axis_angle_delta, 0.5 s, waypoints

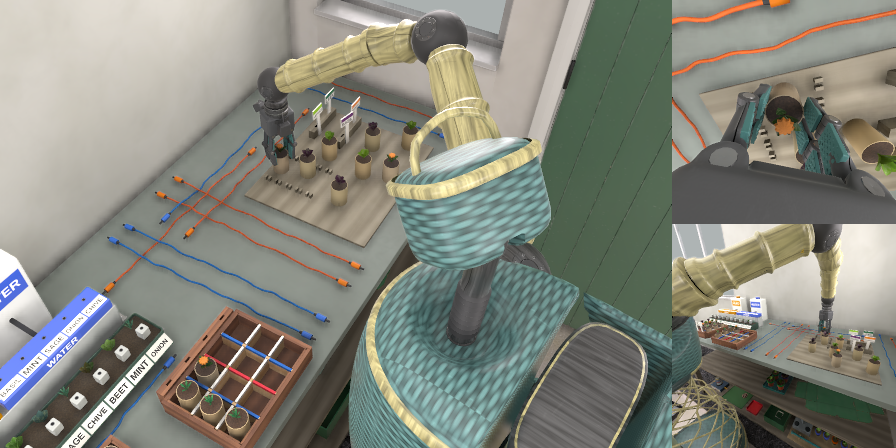R 838 -458 874, -1 0 -100, -36 -93 0, 44. Base. Camera -104 493 2060, 41 -53 -75, -78 -62 1

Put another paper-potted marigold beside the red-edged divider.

position: 0.0 0.1 3.3; gripper: 4.2
base: 0.0 0.0 0.0
